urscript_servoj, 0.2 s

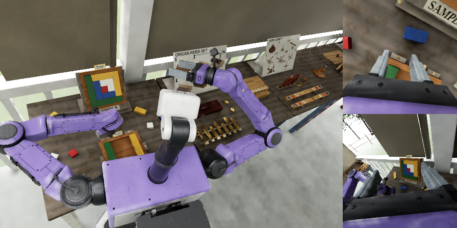R joints 142 80 88 127 104 56 10, 413 -153 470, 63 73 -26, 69 -68 -24, 94. L joints 101 48 80 135 39 111 77, 401 140 74, 31 14 -94, 43 -90 1, 49. Torso joints 676. Base. Camera -156 171 1003, 52 -34 -78, -28 -93 22
servoj([2.4719, 1.4018, 1.5423, 2.2115, 1.8171, 0.9700, 0.1830]) # right
rq_move(0) # right
servoj([1.7561, 0.8307, 1.3980, 2.3475, 0.6865, 1.9298, 1.3422]) # left
rq_move(122) # left
set_torso([0.676])
set_base([0.000, 0.000, 0.0000])

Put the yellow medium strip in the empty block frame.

servoj([2.4720, 1.4014, 1.5421, 2.2107, 1.8163, 0.9712, 0.1829]) # right
servoj([1.7812, 1.0147, 1.3533, 2.2531, 0.6946, 1.8855, 1.2093]) # left
set_base([0.000, 0.000, -0.0003])
